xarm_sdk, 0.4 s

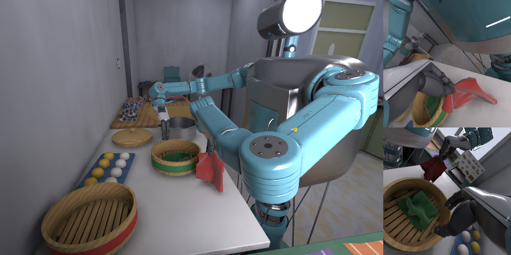R 479 -224 922, 0 5 -100, -10 99 5, 58, tips 15 10 124, 21 83 126, 4 83 125. L 314 -10 938, -2 -4 -100, 45 89 -4, 0, tips 17 -39 125, 21 -50 126, 5 -46 125. Base. Camera 510 601 1274, -18 -92 -36, -98 18 3
right.set_servo_cartesian([478.8, -223.9, 922.4, 177.1, 0.2, -174.3])
right.set_gripper_position(515)
right.move_thumb(15.2, 10.2, 124.3)
right.move_index(20.9, 83.2, 125.6)
right.move_middle(4.2, 83.5, 125.3)
left.set_servo_cartesian([313.8, -9.5, 937.8, -177.6, 0.1, 153.5])
left.set_gripper_position(0)
left.move_thumb(16.7, -38.9, 125.4)
left.move_index(21.2, -50.3, 125.6)
left.move_middle(4.6, -46.2, 125.0)
base.move(0.0, 0.0, 0.0)

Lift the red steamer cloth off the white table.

right.set_servo_cartesian([478.8, -223.8, 922.4, 177.1, 0.2, -174.3])
right.set_gripper_position(519)
right.move_thumb(14.7, 9.8, 124.2)
right.move_index(20.9, 83.2, 124.9)
right.move_middle(4.2, 83.8, 125.3)
left.set_servo_cartesian([325.9, 0.6, 952.3, -178.0, -0.1, 157.9])
left.move_thumb(18.5, -70.3, 110.9)
left.move_index(18.8, -30.2, 115.9)
left.move_middle(5.0, -36.9, 119.5)
base.move(-0.1, 0.0, 0.0)
